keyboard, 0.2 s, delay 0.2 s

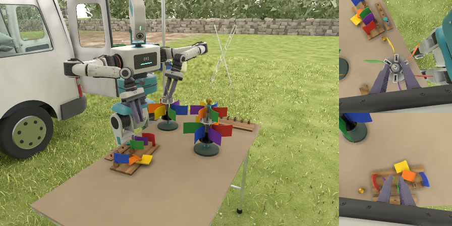R -164 529 1192, 23 96 -19, -64 0 -77, 20. L -16 512 1573, -31 91 -28, -68 -1 73, 38. Base. Camera 1527, 0 38 93, 100 1 0

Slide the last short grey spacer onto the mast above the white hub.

R> a5 f8 w11 q6 l1 z9 L> d26 r18 w20
